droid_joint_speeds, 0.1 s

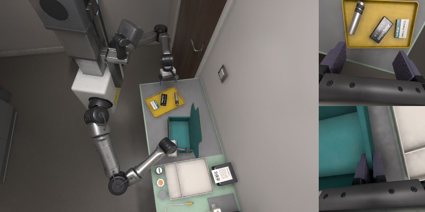R joints 46 58 -52 117 -126 79 42, 517 -304 66, 42 6 -90, 14 -99 0, 9. L joints 74 50 -66 133 -97 84 18, 404 139 183, 17 -33 -93, -89 -45 0, 94. Torso joints 483. Base. Camera 370 -533 1220, 0 42 -91, 99 13 6

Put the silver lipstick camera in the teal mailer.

[0.00, 0.00, 0.00, 0.00, -0.02, 0.02, 0.04, 0.52, 0.00, 0.00, 0.00, 0.00, 0.00, 0.00, 0.00, 0.43, 0.000, 0.000, 0.000, 0.00]
